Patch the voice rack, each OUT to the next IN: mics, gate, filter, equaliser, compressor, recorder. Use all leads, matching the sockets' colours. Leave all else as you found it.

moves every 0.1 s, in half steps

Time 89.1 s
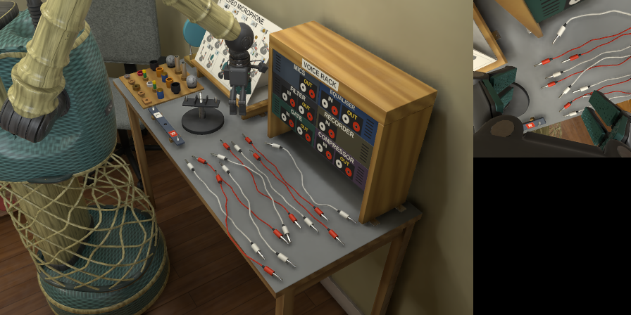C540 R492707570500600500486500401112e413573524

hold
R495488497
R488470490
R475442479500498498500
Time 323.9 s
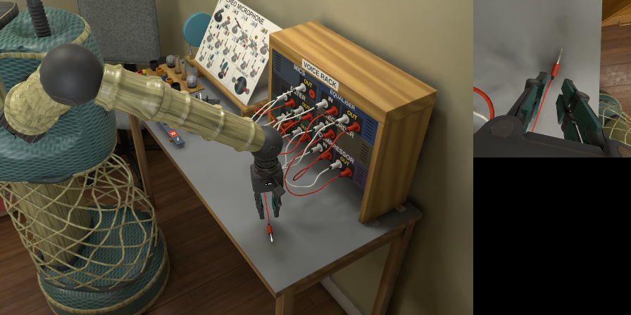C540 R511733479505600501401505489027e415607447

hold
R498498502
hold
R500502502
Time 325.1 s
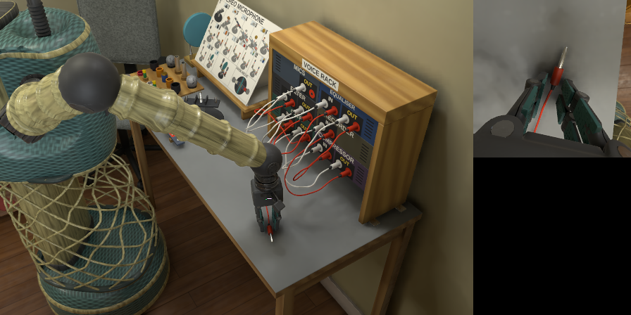C540 R511747479505600500401505488027e422612448

hold
R500504500
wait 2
R500504500500500500473
hold
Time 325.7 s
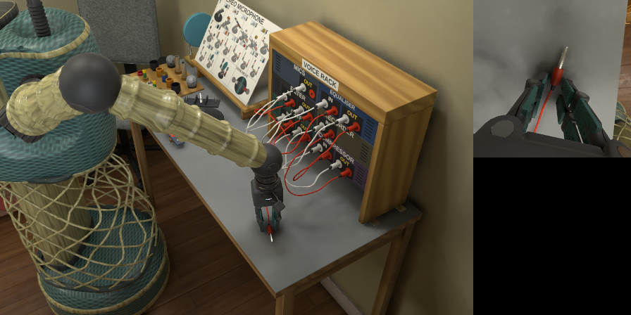C540 R511747479505600501401505488027e422613448

hold
hold
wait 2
R500496502
R498484502
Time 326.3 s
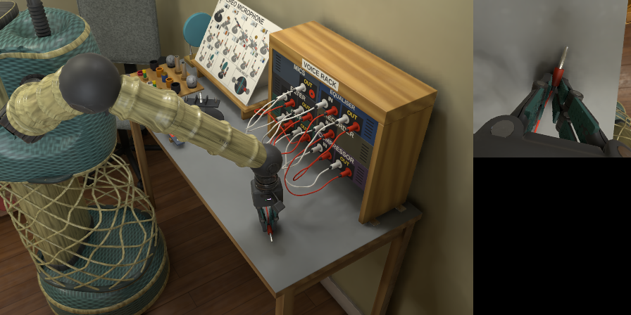C540 R511747480505600501401505488013e422612448

R491458504500498500500e476480495
R482426510500494500500e457466491
R471402518500480500500e441460484
R461390529500456502500e431466474
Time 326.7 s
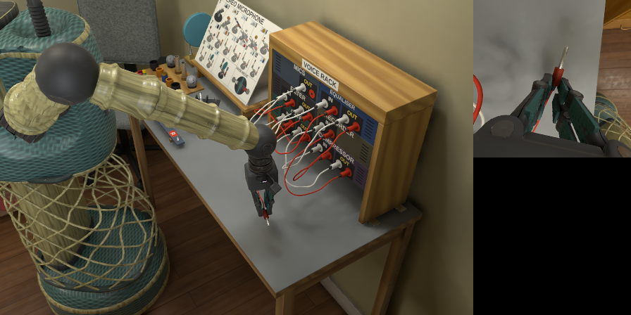C540 R507730482506600501403506477013e413606446

R458392531499436504500e431478465
R460402531499426504500e439490464
R460410531499424504500e448498466
R462412531499422504500e455500469
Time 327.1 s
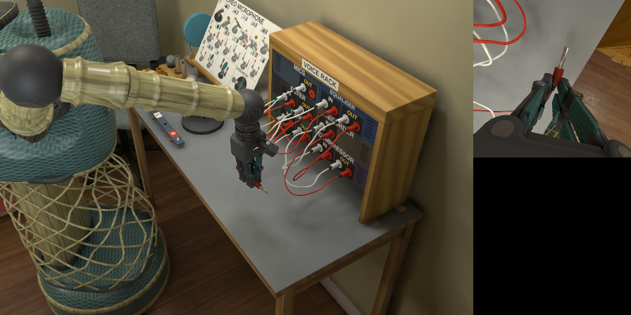C540 R499711488503600502424504436013e400603439

R464410532499420504500e460500474
R466412532498422502500e465502479
R470414533498422502500e472502485
R476414534498422502500e484500491
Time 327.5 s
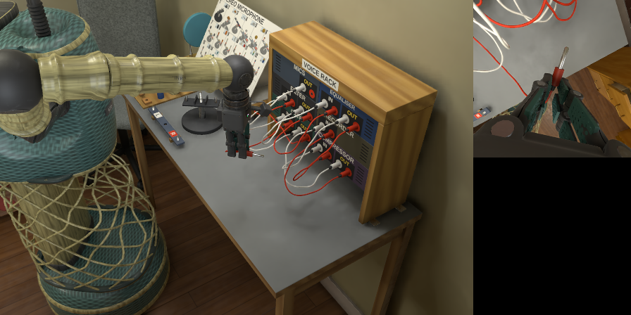C540 R491692494501600501472502404013e392603434

R490416539498422502500e500498502
R506422546498422502500e517496511
R525438552498426502500e538496525
R548456555498436500500e557498537
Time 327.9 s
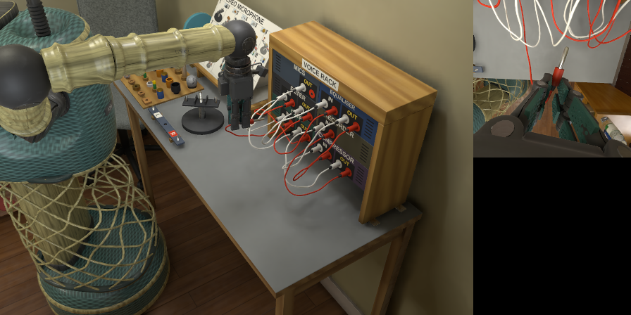C540 R493674505500600500534500406013e394602436

R565476556500452500500
R570492553500470500500
R567504547502486500500
R560508542
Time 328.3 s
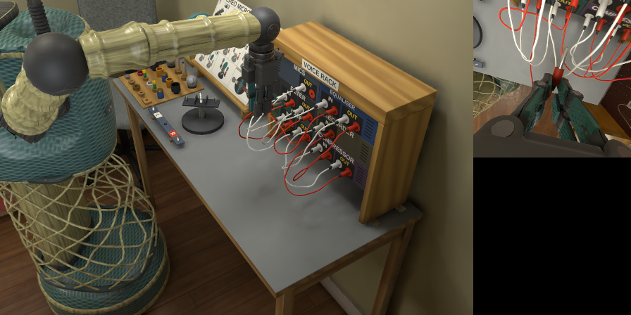C540 R507673516499600500552501415013e409601447

R555506537e551504538
R550504534e544506536
R545506529e540506534
R540506526e535506531
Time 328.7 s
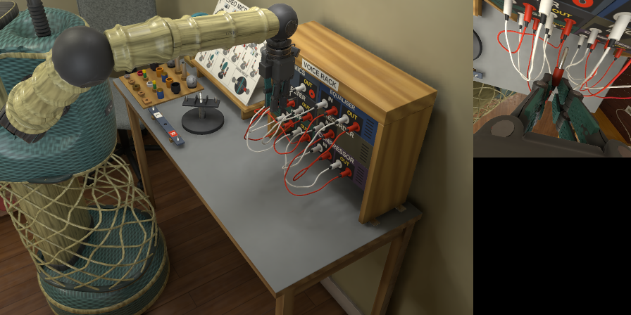C540 R518674523499600500552501414013e419602456

R538502523500500498500e531506528
R533502522
R526504519
R519502514
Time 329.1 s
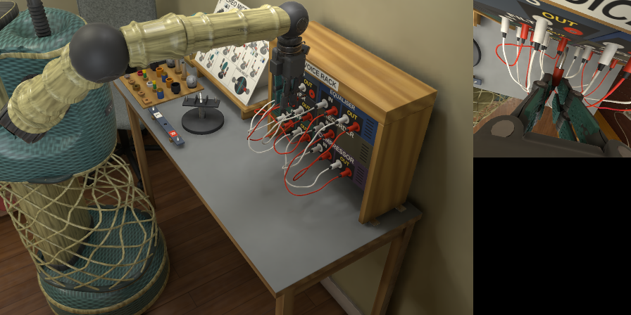C540 R525675527499600500552500415013e425604462

R511500506
hold
hold
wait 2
R503498503
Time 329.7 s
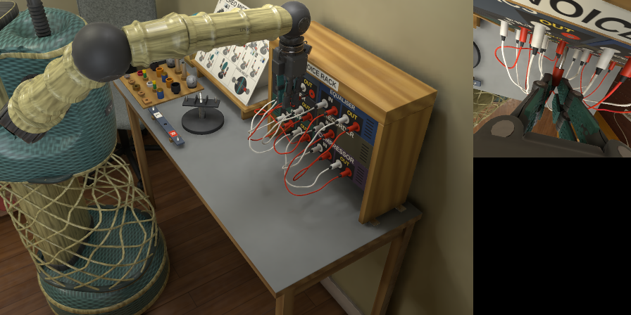C540 R526675528500600500552500415013e426604463

R507496505
R509496506
R509500506
R512504508
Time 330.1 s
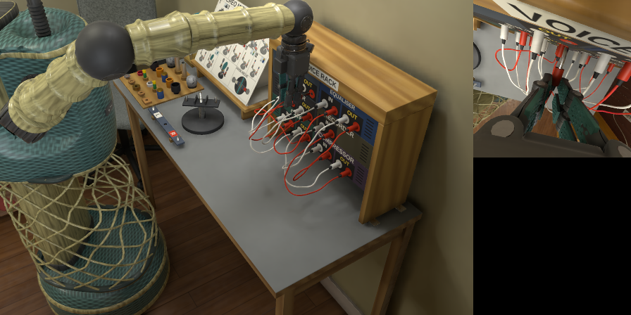C540 R528674529500600500552500415013e427604464

R512508510
R512506510
R512500508
hold
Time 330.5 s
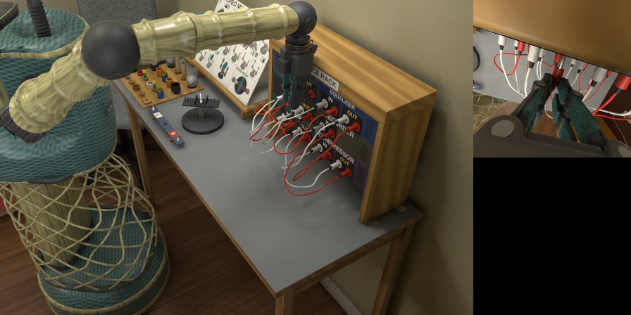C540 R530676530500600500552500414013e430605467

hold
hold
R503500503506500489500
R508502507512500479500e479506459
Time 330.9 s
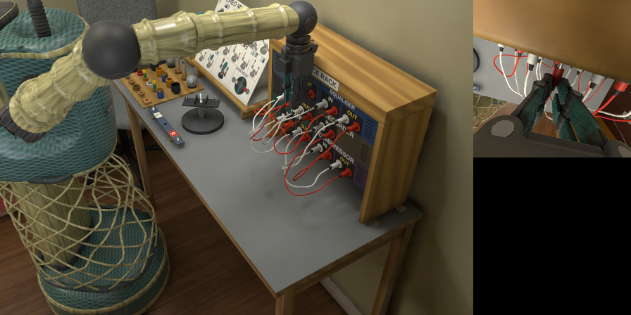C540 R531676531502600501552500414013e429605466

R509502506517500472500
R512502508520500469500
R517500511515500476500
R522498516509500484500
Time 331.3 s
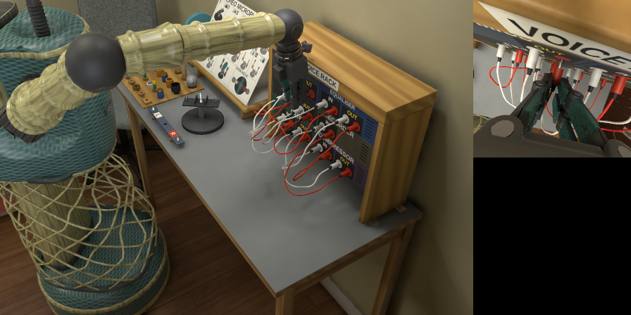C540 R532677531519597512552500414014e424606457

R522498518506500491500
R524498517
R524498517
R522498516
